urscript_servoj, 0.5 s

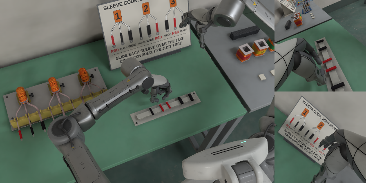R joints 67 76 -29 102 -104 93 -143, 599 -314 306, 0 0 -100, 100 0 0, 104, tips 9 -10 133, 25 112 135, 7 113 135, -11 113 131. L joints 74 22 -65 95 95 -63 -7, 522 -161 49, -26 2 -97, 4 100 1, 5, tips 17 -36 123, 19 -66 124, 7 -47 80, -11 -43 71. Torso joints 640. Base. Camera 8 316 1211, 44 -30 -85, -49 -87 6
servoj([1.1771, 1.3197, -0.5109, 1.7781, -1.8126, 1.6184, -2.4904]) # right
rq_move(0) # right
set_thumb([0.009, -0.010, 0.133]) # right
set_index([0.025, 0.112, 0.135]) # right
set_middle([0.007, 0.113, 0.135]) # right
set_ring([-0.011, 0.113, 0.131]) # right
servoj([1.2880, 0.3768, -1.1313, 1.6521, 1.6653, -1.0963, -0.1187]) # left
rq_move(244) # left
set_thumb([0.017, -0.036, 0.123]) # left
set_index([0.019, -0.066, 0.124]) # left
set_middle([0.007, -0.047, 0.080]) # left
set_ring([-0.011, -0.043, 0.071]) # left
set_torso([0.640])
set_base([0.000, 0.000, 0.0000])

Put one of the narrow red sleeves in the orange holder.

servoj([1.2652, 0.3878, -1.1711, 1.7031, 1.6293, -1.0530, -0.0869]) # left
rq_move(242) # left
set_thumb([0.017, -0.035, 0.123]) # left
set_index([0.019, -0.065, 0.124]) # left
set_ring([-0.011, -0.043, 0.070]) # left
set_base([0.000, 0.000, -0.0003])
